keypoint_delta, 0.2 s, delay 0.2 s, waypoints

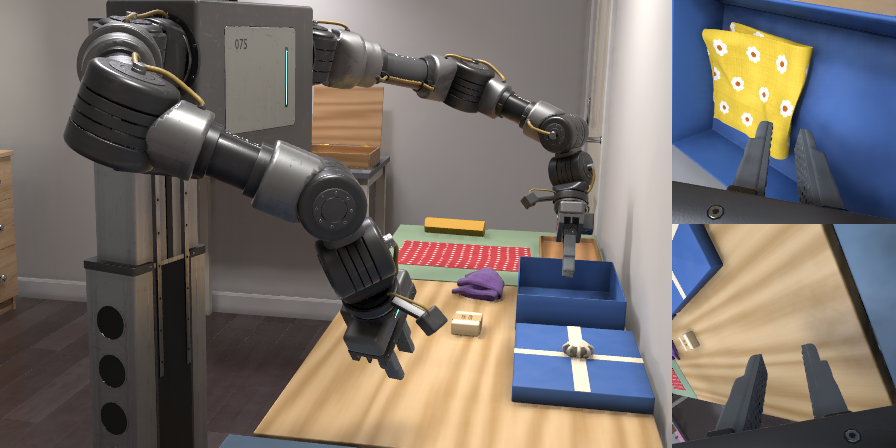R 87 403 1118, 30 77 57, -36 64 -68, 30. L 459 441 1739, -11 85 -52, 17 53 83, 20. Base. Camera 523, 0 20 98, 100 -1 0

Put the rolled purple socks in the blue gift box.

R499499501500501500500501500 L500469507501505506498496493
